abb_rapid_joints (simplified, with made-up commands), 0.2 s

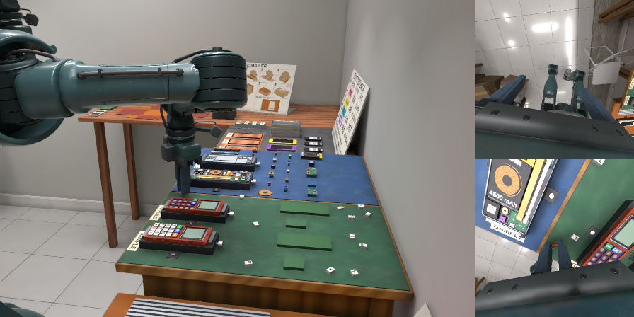R joints 98 65 -115 118 -95 73 82, 386 -286 24, 0 0 -100, -49 -87 0, 13. L joints 122 49 -90 124 -58 98 -102, 313 162 269, 0 0 -100, 0 -100 0, 110. Torso joints 370. Base. Camera -349 -828 428, 83 44 -34, 47 -88 0
T_ROB_R: MoveAbsJ [98.3,65.1,-115.0,117.8,-95.1,72.7,81.9], v10, fine, tool0;
T_ROB_R: g_MoveTo 12.5;
T_ROB_L: MoveAbsJ [122.3,48.6,-89.7,124.5,-58.2,97.6,-101.7], v10, fine, tool0;
T_ROB_L: g_MoveTo 110.0;
Set_torso [369.9];
Set_base [0.0,0.0,0.0];

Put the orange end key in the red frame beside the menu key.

T_ROB_R: MoveAbsJ [101.1,69.2,-113.5,120.7,-93.2,76.5,85.7], v150, fine, tool0;
T_ROB_R: g_MoveTo 10.2;
T_ROB_L: MoveAbsJ [122.4,48.5,-89.7,124.5,-58.2,97.6,-101.7], v10, fine, tool0;
